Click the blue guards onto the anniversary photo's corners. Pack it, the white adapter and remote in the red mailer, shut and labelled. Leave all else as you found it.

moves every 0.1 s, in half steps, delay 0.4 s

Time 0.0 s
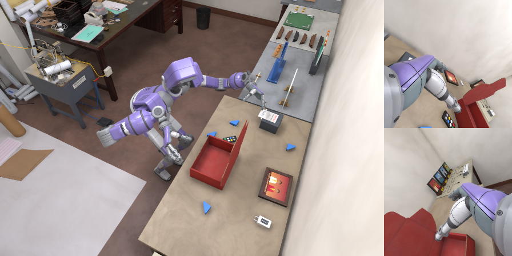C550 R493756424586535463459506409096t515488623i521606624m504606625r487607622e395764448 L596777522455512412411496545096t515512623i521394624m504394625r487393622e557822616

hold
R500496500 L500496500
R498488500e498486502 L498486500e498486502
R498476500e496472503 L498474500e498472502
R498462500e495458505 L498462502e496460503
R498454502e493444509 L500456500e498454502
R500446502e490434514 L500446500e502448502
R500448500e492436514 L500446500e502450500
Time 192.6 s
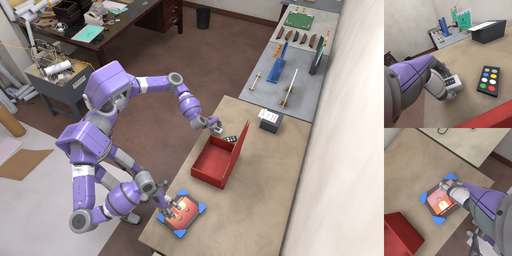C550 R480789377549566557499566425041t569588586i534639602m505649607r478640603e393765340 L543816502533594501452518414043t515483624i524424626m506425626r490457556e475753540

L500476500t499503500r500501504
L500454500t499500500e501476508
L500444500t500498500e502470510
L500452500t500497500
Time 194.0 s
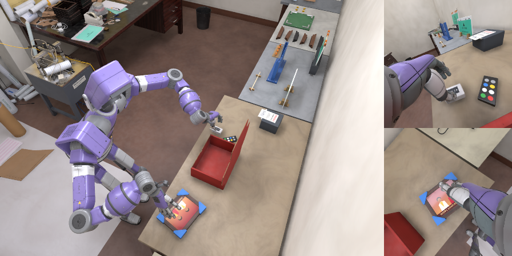C550 R480789377549566557499566425041t569588586i534639602m505649607r478640603e393765340 L543805502533594501452518414048t516484624i524421626m506422626r490460566e475747542

Lt507457470i504476479m499466476r488402492
Lt499482486i502491489m499485485r496444477
Lt497494497r499482483
Lt499498499r500494493
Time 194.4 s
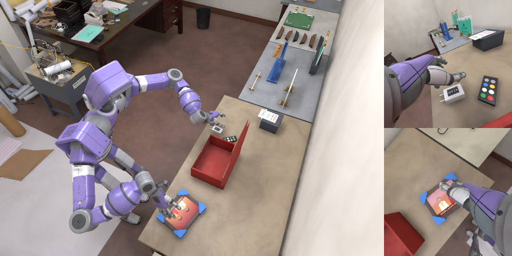C550 R480789377549566557499566425041t569588586i534639602m505649607r478640603e393765340 L543805502533594501452518414058t571433602i532363604m506358613r482413621e475747542

R500490498500502500500i500501499m500499501r500499501 L501490492496502503500i500504505m500504505r501505506
R499474496500504500500t499500500i500499501m500497503r500498502 L500474478491506508500m500505506r501506508
R503466479500510500500t498501500i499498502m500495504r501496504 L498460454486512511500i499504505r501505506
R504476455498518500500t497502500i499496503m500494505r501495504 L494456428481516507500i499504504m500504504r500503503
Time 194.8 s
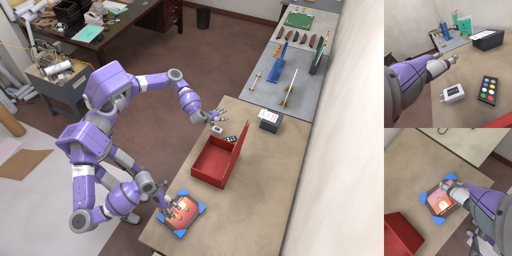C550 R480789377549566557499566425041t569588586i534639602m505649607r478640603e393765340 L543805502533594501452518414050t569414588i534354593m506343598r477354595e475747542

R506498438498524500500t501499500i500499500m500502499r500501499 L486458409478516504500i499504504m500505505r500501500e514484477
R506526440500524500500i500501499 L481460400478514502500i500504503r500499498e517486471
R503540457500518500500m500503497 L479460400480512501500i500502502r500498497e518490464
R502542477500512500500 L477464400482512503500e519494458
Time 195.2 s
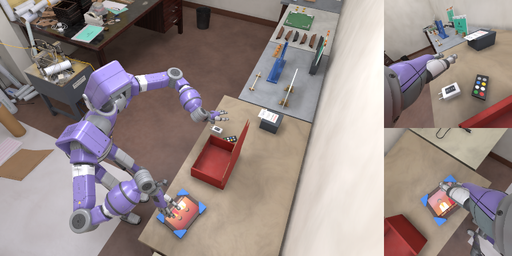C550 R481783371554567552491565425035t567589586i533636604m505643612r479635607e394763339 L541798491528595488444506417042t569412587i533360601m506349605r478362606e476745541

R501528492 L475464401483512505500r500498497e519492454
L473468401483510507500i500502502m500501501r499493493e520492450
L473468401483510509500t499499499i499503503m500503503r499495494e519492446
R500500500 L469470400486510511500t496497499i499504504m500504504r500497497e518494440
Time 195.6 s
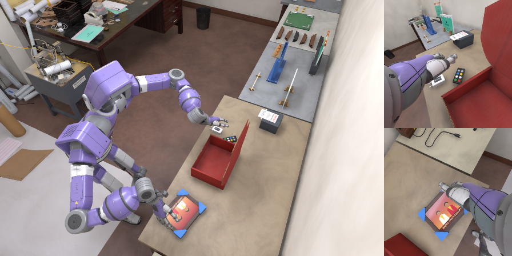C550 R482790363559566546483566426040t569587586i533638603m505647609r478639604e390763338 L537790472525593474438495422040t569412587i533363603m506352608r478364607e480743534

L469468402486510511500t495497499i499504503m500505504r500501500e514492439
L467474402486510513500t495496499i500504503m500504504e512494437
L464476399486512515500t503502501i501496496m500496496r500500499e511494431
L462480399488512514500e508496430
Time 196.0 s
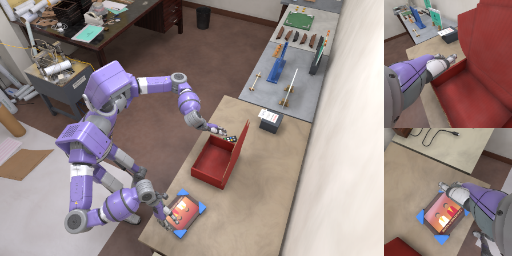C550 R482791363560566545483565426040t569587586i533637603m505647609r478639604e389763339 L531784451517591462433483428036t567411586i532366606m506355611r478361604e484741522

L461480403488512512500r500498498e504496430
L458484400488512514500r500498498e500496427
L457488400489512516500e495498426
L457494400489512516500e493500424
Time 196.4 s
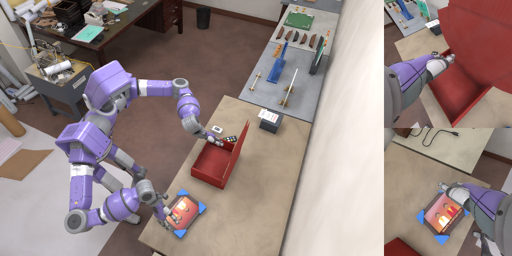C550 R482792363559567545483565426040t569587586i533637603m505647609r478639604e389763339 L523778428504588452430469436037t568411587i533364604m506353609r479364607e486740509

L455502402489512516500
L451508403489512518500
L450516407489512516500
L446528408484514515500
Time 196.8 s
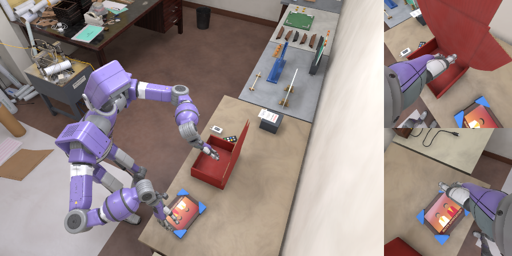C550 R482792363559567545483565426040t569587586i533637603m505647609r478639604e389763339 L515776410492584447429458444039t568412587i533363603m506353608r479364607e485739493

L447542416480512512500e481534461
L454554431476512512500e484544480
L461556448479510510500e491532493
L474552468487506504500e496514499
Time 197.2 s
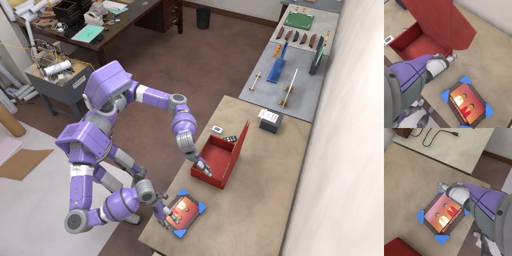C550 R482791363559567545483565426040t569587586i533637603m505647609r478639604e389763339 L502780388475576440430443456039t568412587i533363603m506353608r479364607e482743479

L485536484e500502502
L495518497498500500500e500500502
hold
hold
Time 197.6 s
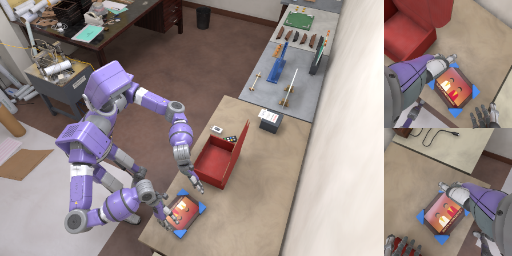C550 R482791363559567545483565426040t569587586i533637603m505647609r478639604e389763339 L495789378468567433431435468039t568412587i533363603m506353608r479364607e479749476

hold
hold
R500514502 L498512498e502496500
R503528504 L495526497e502494500
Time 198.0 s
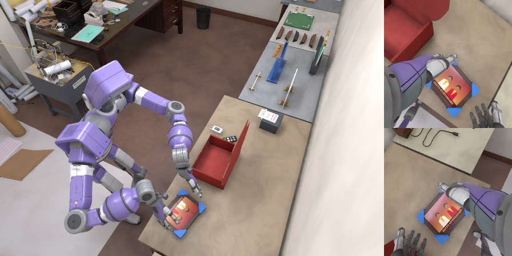C550 R482791363559566545483565426040t569587586i533637603m505647609r478639604e389763339 L494792377468567433431435468039t568412587i533363603m506353608r479364607e479749476

R503538504 L495536495e498504498
R505538503 L495538495e495512497
R503536504 L495538497
R503532504 L498532498
R505524505 L497522494
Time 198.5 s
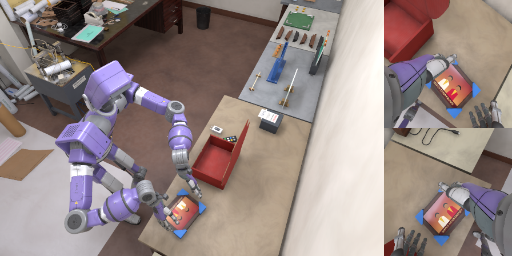C550 R482795363559567545483565426040t569587586i533637603m505647609r478639604e389765339 L494795377468567433431435468039t568412587i533363603m506353608r479364607e479749476

R507516507 L493516493
R508506511 L490508490
R510502512 L490502488r499497496
R511500514 L487500484r499497496
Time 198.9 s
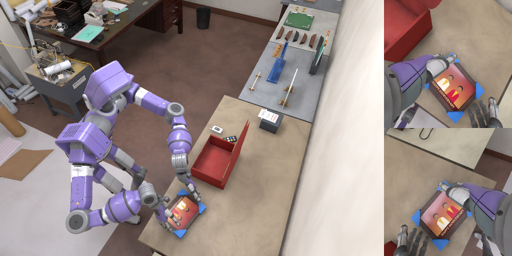C550 R483802364559567545483565426040t569587586i533638603m505647609r478639604e388768341 L493802376468567433431435468039t568412587i533363603m506353608r479364607e478752475

R513500516 L487500484r500501500
R513500518502500498500m500496504r500497503 L487500482m500501502r500501500
R513498518m501494506r501494506 L485500482496500503500r500502500
Rm501492509r501492508 Lm501504504r500502500
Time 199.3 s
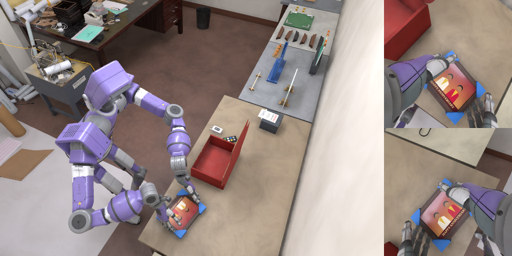C550 R485804366559567545482565426041t569587586i533638603m505650606r478641602e391770342 L491803374468567433431435468039t568412587i533363603m505352608r478361604e477752472

Rm501490510r501491509 L488498488m501504505r501504502
R508488509m502489511r502489510 L488486490m501507507r501505503
R506474509m502488512r502489511 L488474492m502509509r501508507
R506462509m502487512r502489511 L488462492m502511511r501511510
